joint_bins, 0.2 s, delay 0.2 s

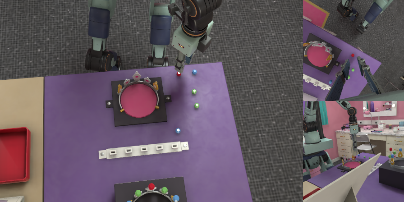R joints -8 21 27 120 -14 43 -14, 377 209 87, 0 0 -100, -84 53 0, 29. Torso joints 301. Camera 866 126 947, -38 0 -93, -11 99 4

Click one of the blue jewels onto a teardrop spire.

118 134 122 128 123 122 147 61 128
